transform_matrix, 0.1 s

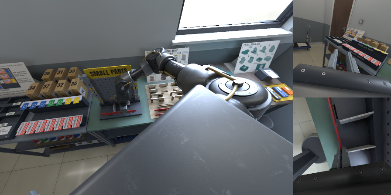R 487 -147 84, 8 13 -99, 84 -54 0, 3. L 346 406 196, 96 29 0, 29 -96 0, 26. Base. Head -41 56. Camera 101 -47 794, 43 -37 -83, -65 -76 0
right matrix: 0.531 0.843 0.083 0.487 0.834 -0.537 0.127 -0.147 0.151 0.002 -0.988 0.084; gripper: 0.003
left matrix: -0.001 0.285 0.958 0.346 -0.001 -0.958 0.285 0.406 1.000 0.000 0.001 0.196; gripper: 0.026
base: 0.000 0.000 0.000
head: -0.714 0.974

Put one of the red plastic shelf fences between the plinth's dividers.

right matrix: 0.534 0.843 0.060 0.488 0.838 -0.537 0.094 -0.141 0.112 0.000 -0.994 0.068; gripper: 0.000
left matrix: 0.001 0.285 0.958 0.348 0.000 -0.958 0.285 0.406 1.000 -0.001 -0.001 0.195
